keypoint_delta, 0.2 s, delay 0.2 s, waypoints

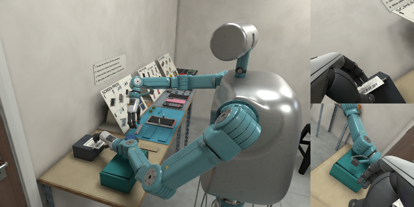R -86 543 985, 16 99 -6, -34 0 -94, 36, tips 15 21 124, 21 72 125, 4 72 126. L -263 617 912, -54 69 48, 68 69 -23, 29, tips 15 -25 124, 21 -69 126, 4 -69 125. Base. Camera 702, 1 39 92, 100 -3 0

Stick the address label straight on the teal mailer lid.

R500500501498500496501500504t500501501i500500500m500500500 L500500500489489504511512497t500492500i500510500m500509500 B500499500
